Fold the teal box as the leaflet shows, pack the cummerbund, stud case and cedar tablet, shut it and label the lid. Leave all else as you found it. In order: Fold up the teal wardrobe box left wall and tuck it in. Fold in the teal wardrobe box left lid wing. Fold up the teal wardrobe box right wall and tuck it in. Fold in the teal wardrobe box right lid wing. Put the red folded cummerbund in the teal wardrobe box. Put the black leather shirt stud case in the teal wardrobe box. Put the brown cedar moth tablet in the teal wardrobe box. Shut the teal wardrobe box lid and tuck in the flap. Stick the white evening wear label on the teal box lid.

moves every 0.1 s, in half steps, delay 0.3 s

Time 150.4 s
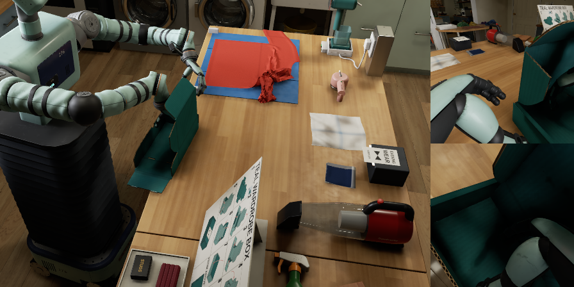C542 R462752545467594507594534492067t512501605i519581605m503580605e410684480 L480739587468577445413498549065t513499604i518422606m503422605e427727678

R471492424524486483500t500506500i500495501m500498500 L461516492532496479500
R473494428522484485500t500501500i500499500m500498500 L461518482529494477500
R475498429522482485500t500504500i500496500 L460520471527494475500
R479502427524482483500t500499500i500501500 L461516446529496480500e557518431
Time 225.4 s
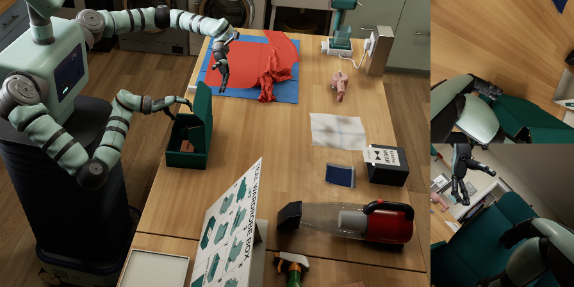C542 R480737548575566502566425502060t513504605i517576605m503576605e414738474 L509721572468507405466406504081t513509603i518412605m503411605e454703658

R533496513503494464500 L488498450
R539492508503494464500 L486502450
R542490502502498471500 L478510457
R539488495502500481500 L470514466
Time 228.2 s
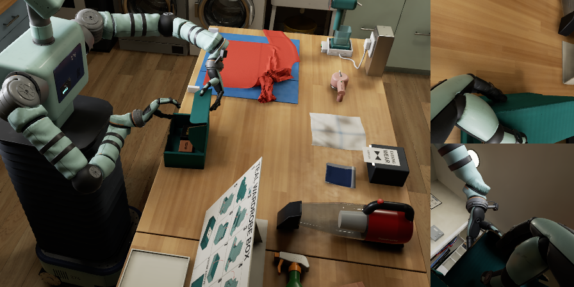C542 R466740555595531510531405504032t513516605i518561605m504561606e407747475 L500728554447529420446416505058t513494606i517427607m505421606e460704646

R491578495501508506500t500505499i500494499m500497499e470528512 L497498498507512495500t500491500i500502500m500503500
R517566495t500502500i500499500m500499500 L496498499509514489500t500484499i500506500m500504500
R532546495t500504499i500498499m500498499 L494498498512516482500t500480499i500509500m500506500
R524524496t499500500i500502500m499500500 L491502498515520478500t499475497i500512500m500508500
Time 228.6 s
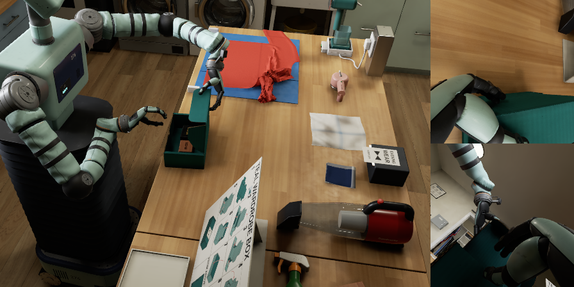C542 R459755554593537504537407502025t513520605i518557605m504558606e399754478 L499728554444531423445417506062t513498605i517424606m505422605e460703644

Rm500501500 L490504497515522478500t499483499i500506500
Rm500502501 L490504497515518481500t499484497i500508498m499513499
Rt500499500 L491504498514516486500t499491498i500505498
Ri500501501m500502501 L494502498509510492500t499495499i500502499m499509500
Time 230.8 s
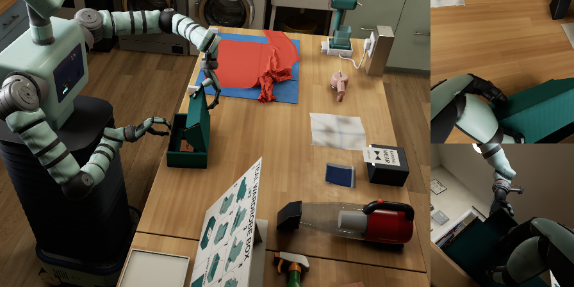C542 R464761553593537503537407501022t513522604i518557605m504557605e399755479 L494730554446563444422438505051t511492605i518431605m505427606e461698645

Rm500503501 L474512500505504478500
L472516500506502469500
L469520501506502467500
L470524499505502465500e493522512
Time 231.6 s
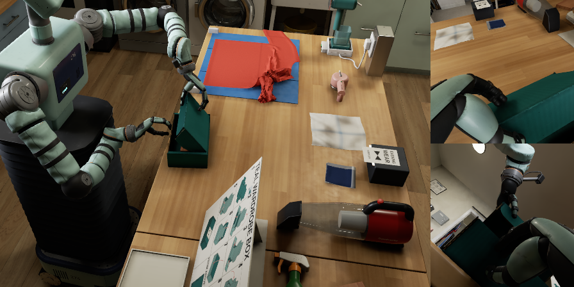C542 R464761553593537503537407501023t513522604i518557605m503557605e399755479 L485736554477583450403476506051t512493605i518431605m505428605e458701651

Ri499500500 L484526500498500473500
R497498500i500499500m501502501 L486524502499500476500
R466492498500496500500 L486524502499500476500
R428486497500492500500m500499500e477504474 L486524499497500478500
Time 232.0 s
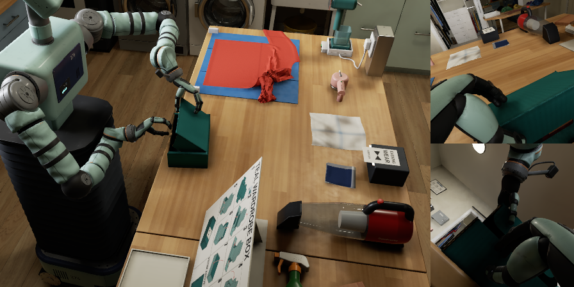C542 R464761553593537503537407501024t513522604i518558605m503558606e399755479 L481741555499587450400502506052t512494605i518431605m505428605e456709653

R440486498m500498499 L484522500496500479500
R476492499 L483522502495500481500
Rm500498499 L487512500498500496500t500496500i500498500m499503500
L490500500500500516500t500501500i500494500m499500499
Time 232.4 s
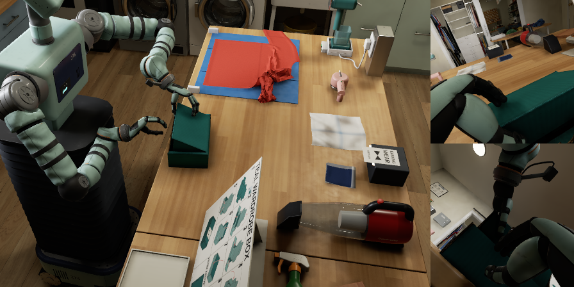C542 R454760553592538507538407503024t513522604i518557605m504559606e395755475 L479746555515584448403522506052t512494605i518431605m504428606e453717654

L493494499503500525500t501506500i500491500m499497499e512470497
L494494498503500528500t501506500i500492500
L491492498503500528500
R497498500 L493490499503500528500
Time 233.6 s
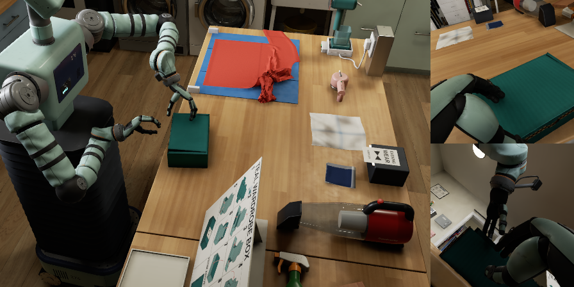C542 R453759553592538507537407503023t513522604i518557605m504557605e395756475 L475747555477584451403478506068t513501605i518421605m504420605e456708652

L496482499m498502501
L496462499
L497466500m500499500
L497484500m501498500
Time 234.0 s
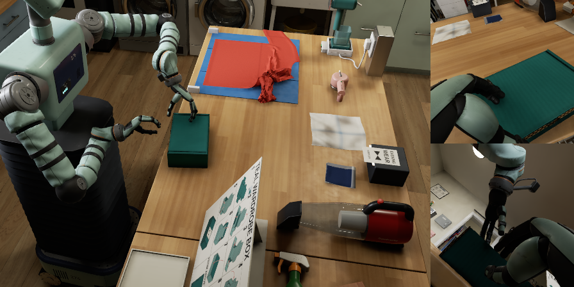C542 R453759553592538507537407503023t513522604i518557605m504557605e395756475 L475747555476584451403476506066t513501605i518421605m503423605e457707652

L498494499
hold
hold
hold
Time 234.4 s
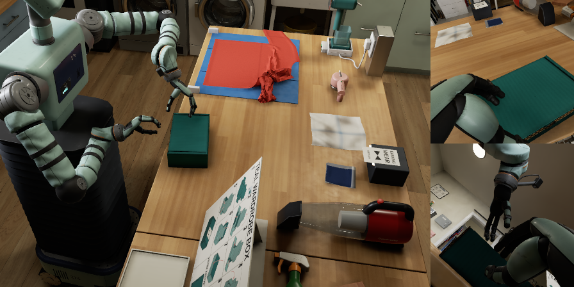C542 R453759553592538507537407503023t513522604i518557605m504557605e395756475 L475742555476584451403476506067t513501605i518421605m503422606e457705652

hold
L499498502
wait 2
R494478457499500502500 L481476534t500499500i500502500m500501500
R489460414499500504500e483456415 L465456567t500494500i500508500m500507500
R486454402501502506500e478442406 L473458583504506495500t500489500i500512500m500511500
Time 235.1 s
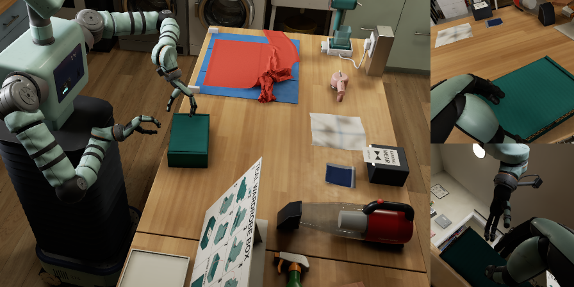C542 R453759553592538507537407503023t513522604i518557605m504557605e395756475 L475742555476584451403476506067t513501605i518421605m503422606e457705652

R490454400501504506500e471436411 L489470585509510489500t500489500i500512500m500512500
R494456401499504504500e464430413 L500480574512514482500t500490500i500512500m500512500
R495456399499504504500e459424419 L505488558513518477500t500490500i500511500m500511500
R498456399499508504500e456420427 L508490542514520476500t500490500i500505500m500506500
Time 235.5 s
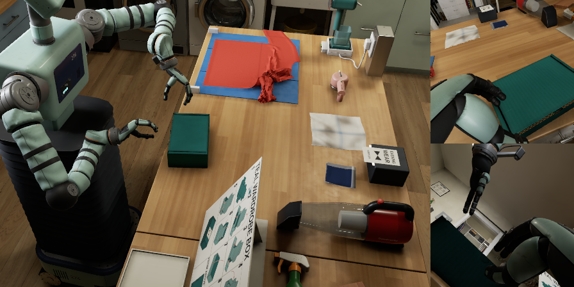C542 R451752535591541506541409503023t513522604i518557605m504557605e390744456 L471735570478585453403479508051t513493605i518431605m503430606e448696669

R499458405499510504500e455422441 L508492532515520478500t500501500
R500466426500510503500e463440460 L507494523511514483500t500493498i500507498m500505498
R501476450500510500500e475462477 L503496515507510488500t500498500i500502500m500502500
R501480460500508500500e480472487 L504496511506508489500t500494499i500502500m500502499
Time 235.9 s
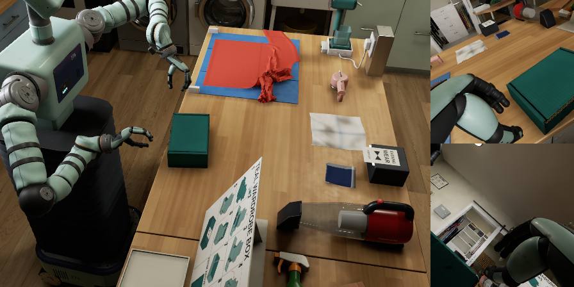C542 R451742513589545502545411502023t513522604i518557605m504557605e380726439 L473733582488593464402495521028t513482605i518441605m503441606e440692677

R502484466502508501500e465496490 L504496508506508489500t501488497i500506499m500504499
R503482464502508501500e414554506 L503496510506508489500t500499500i500501500m501500500
R503476448500514500500e378592526 L504494511508510486500i500497501m500498501
R501470432497520500500e393580535 L506494512510512485500
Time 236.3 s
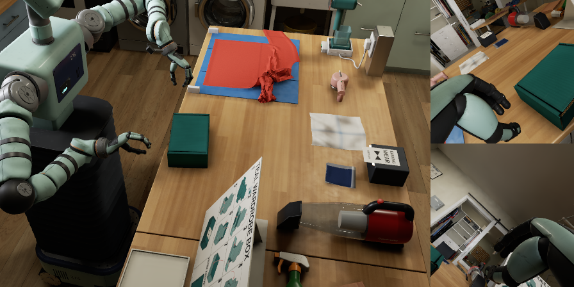C542 R451738501589546497546411498023t513522604i518557605m504557605e373720435 L475733586494595470404503528021t513478604i518445605m503444605e438691678

R505468423499522502500e433542523 L510496513509514482500
R511464415500528500500e475508506 L516498515512518479500
R516462408500534500500e498494496 L519498515514518476500
R521460409500538503500e512496497 L520498516514518476500
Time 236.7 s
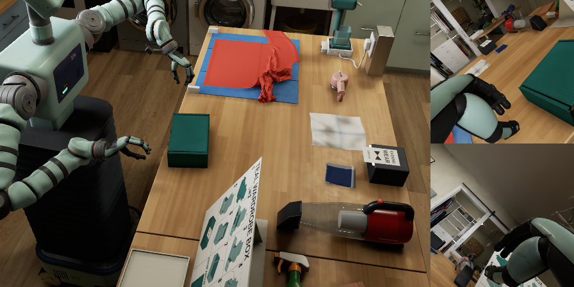C542 R452733488587548487548412493023t513522604i518557605m504557605e352734440 L477732588503597477408511537022t513477604i518444606m503443605e436690680

R520460411500540503500e524504501 L516496512512518479500
R519462415500538500500e530510504 L505496507507510488500
R516470428500534500500e533514506 L500498503
R510482462500520500500e523510506
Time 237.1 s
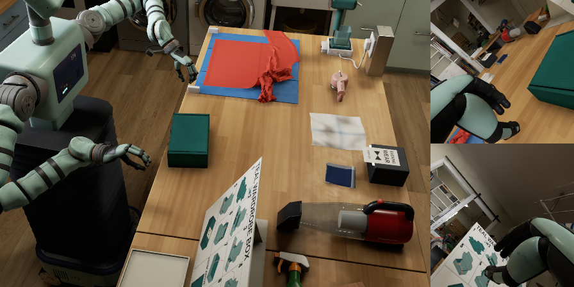C542 R456724468580550467546413481023t513522604i518557605m504557605e353732439 L482732592517597485417522551022t513478604i518443606m503443605e433690682

hold
R497498500
hold
L497496500
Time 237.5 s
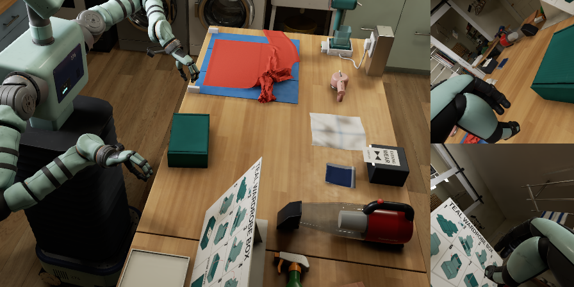C542 R459720455572550452542413473023t513522604i518557605m504557605e357733440 L483732592520597487419524554022t513478604i518443606m503443605e433690682

hold
R499498502
R500498503
hold
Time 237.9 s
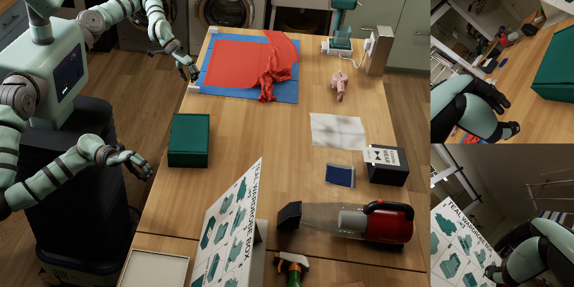C542 R459720455572550452542413473023t513522604i518557605m504557605e357734440 L482732592520597487419524554022t513478604i518443606m503443605e433690682

hold
R497496500
B501499502
B501498508
B501497516
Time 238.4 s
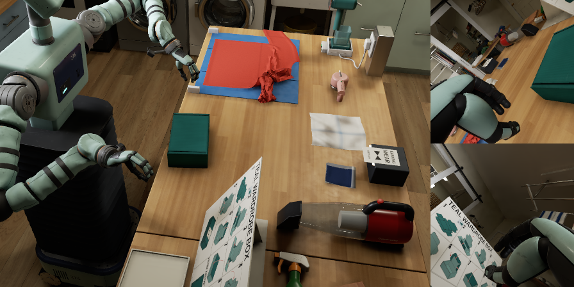C542 R459720455572550452542413473023t513522604i518557605m504557605e358734440 L482732592520597487419524554022t513478604i518443606m503443605e433690682

B501495524
B502493531
B503491537
B503490543
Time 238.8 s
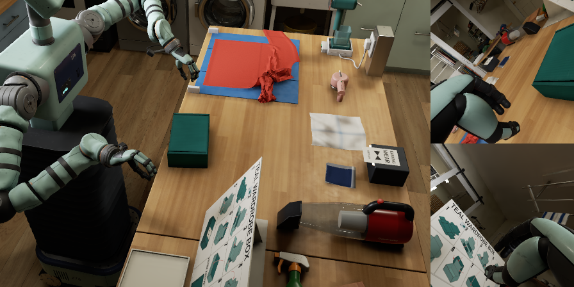C542 R463720458574550455543413474023t513522604i518557605m504557605e364734438 L482732595521597487417524551022t513478604i518443606m503443605e428690684

B504489550
B504488556
B505487561
B505485566
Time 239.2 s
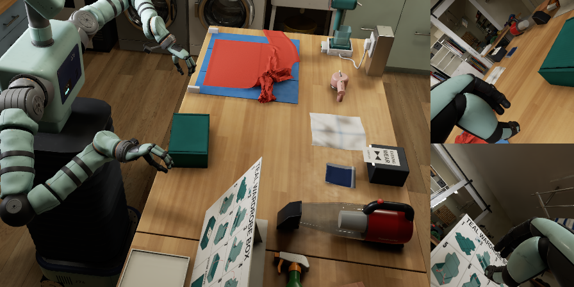C542 R476720467579550464545413480023t513522604i518557605m504557605e381734435 L478732606522597490412524540022t513478604i518443606m503443605e412690687

B505484570
B506484573
B506484576
B506483578
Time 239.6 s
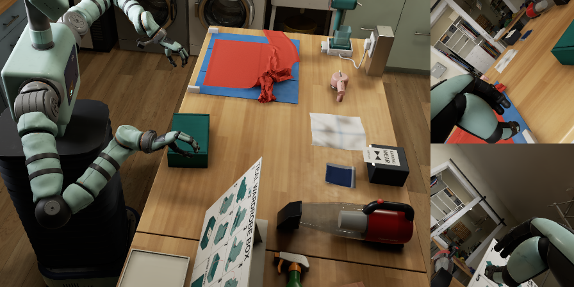C542 R495720485584550480549413489023t513522604i518557605m504557605e409734435 L469732621523597494406524522022t513478604i518443606m503443605e388690688

B507482580
B507482581
B506482581
B506482581
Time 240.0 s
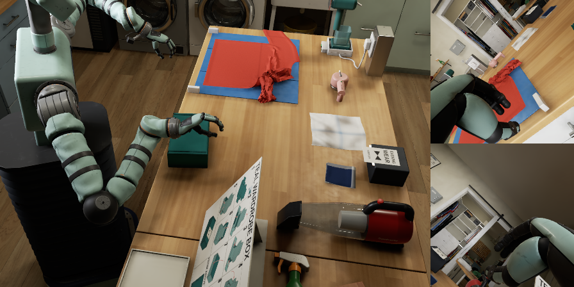C542 R511720511587550501550413501023t513522604i518557605m504557605e440734443 L454732637524597500403524499022t513478604i518443606m503443605e359690683

B506483579
B506483577
B506483575
B506484572
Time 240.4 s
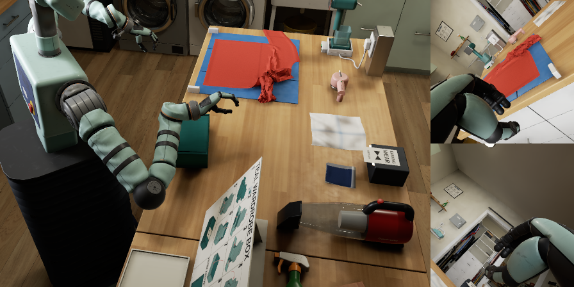C542 R522720542584550523548413513023t513522604i518557605m504557605e470734458 L435732650523597506406524475022t513478604i518443606m503443605e331690670

B506485567
B505486562
B504487558
B504489553
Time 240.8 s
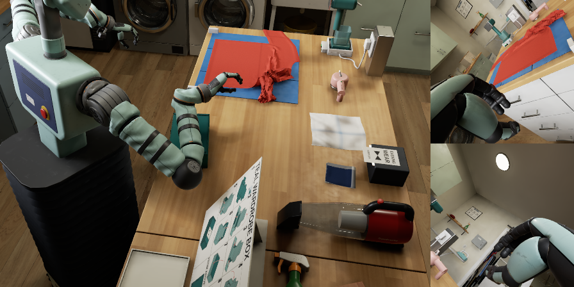C542 R525720572576550541544413524023t513522604i518557605m504557605e493734478 L415732657521597511414524454022t513478604i518443606m503443605e310690654

B504490547
B503491540
B502492533
B502494526
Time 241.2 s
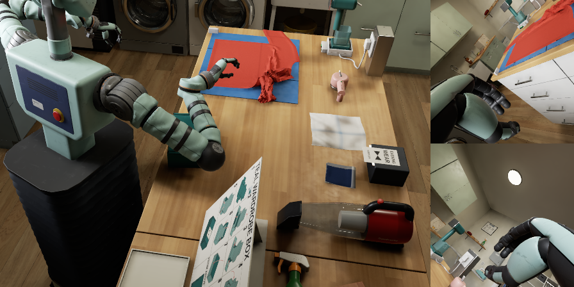C542 R522720594568550554539413531023t513522604i518557605m504557605e506734495 L399732659519597515424524440022t513478604i518443606m503443605e297690638

B502496519
B501498512
hold
hold
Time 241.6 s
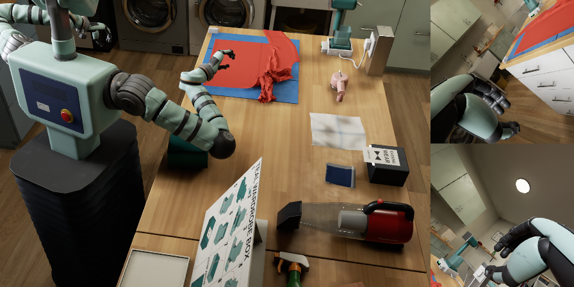C542 R519720607562550560536413535023t513522604i518557605m504557605e512734505 L390732659517597517430524433022t513478604i518443606m503443605e291690630

hold
hold
hold
hold
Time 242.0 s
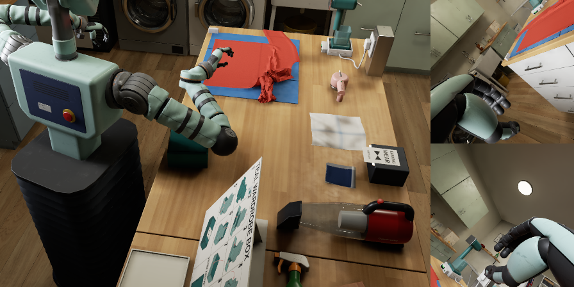C542 R518720609562550561535413535023t513522604i518557605m504557605e513734506 L389732659517597517431524432022t513478604i518443606m503443605e291690629

R511498499498502499500
R540498498494510498500
R582496496489520494500e503494502
R625494487485530493500e504492501
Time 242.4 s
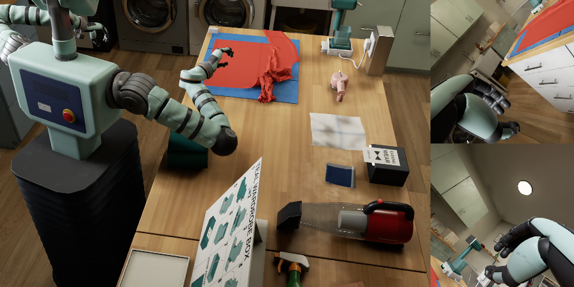C542 R519720609562550560535413535023t513522604i518557605m504557605e513734506 L389732659517597517431524432022t513478604i518443606m503443605e291690629

R664490469481538498500e507486501
R694482445479546501500e509482502
R713476411479552507500e510480500
R718474376484554513500e510478500
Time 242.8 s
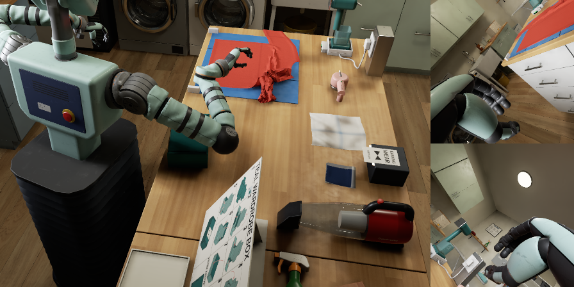C542 R547719605574554540540416537023t513522604i518557605m504557605e514731506 L389732659517597517431524432022t513478604i518443606m503443605e291690629

R708476343491554521500e510478500
R687484319496550528500e510478500
R654498308504544531500e508480499
R619510311511538531500e507480498
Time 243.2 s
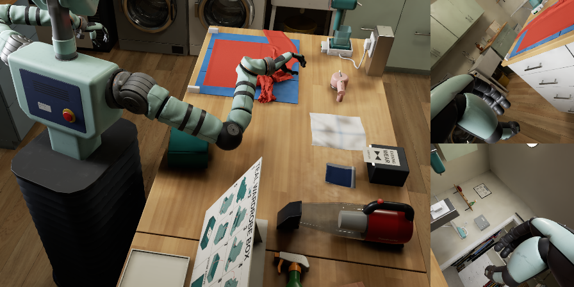C542 R594715578576565503562426527023t513522604i518557605m504557605e517726505 L389732659517597517431524432022t513478604i518443606m503443605e291690629

R587524326514532531500e507478498
R558532349516526528500e506482499
R536532380517520521500e504488498
R519530415513514516500e503492500
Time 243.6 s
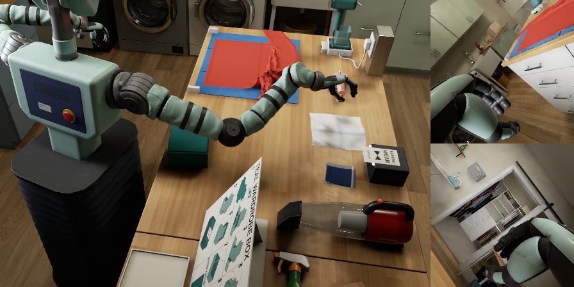C542 R622719537556582489583444502023t513522604i518557605m504557605e518720504 L389732659517597517431524432022t513478604i518443606m503443605e291690629

R508520445510508510500e502496501
R501508473e501496498
hold
hold
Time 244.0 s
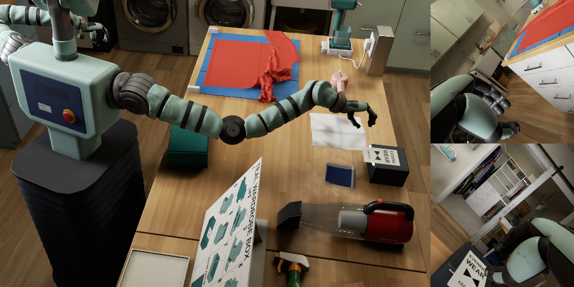C542 R627726518544590494589456488023t513522604i518557605m504557605e519718503 L389732659517597517431524432022t513478604i518443606m503443605e291690629

hold
hold
hold
R496494499
hold
